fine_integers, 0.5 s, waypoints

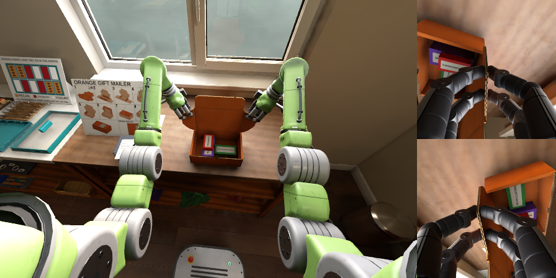R 656 -138 202, 12 33 -94, -96 28 -3, 0, tips 18 -14 145, 18 -2 143, -18 4 145, -18 -9 145. L 654 156 201, 20 -31 -93, 94 34 8, 0, tips 18 5 146, 18 -7 146, -18 -7 146, -18 5 145. Base. Head 5 51. Camera 110 7 707, 62 6 -78, 9 -100 0
65621,-13822,20227,-16992,22559,2766,0,1824,-1440,14453,1842,-168,14302,-1842,364,14478,-1842,-890,14514,65419,15608,20142,16160,22720,-1974,0,1832,498,14612,1842,-729,14592,-1842,-749,14606,-1842,501,14530,0,0,0,902,8901

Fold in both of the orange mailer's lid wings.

64069,-13261,20055,-12360,24744,1785,0,1840,650,13377,1842,-2901,12269,-1842,-2865,12162,-1842,2450,12318,63880,14970,19824,11665,24959,-1431,0,1837,-2111,12978,1842,2680,12179,-1842,2745,12234,-1842,-2664,12341,-16,-14,-4,877,8894
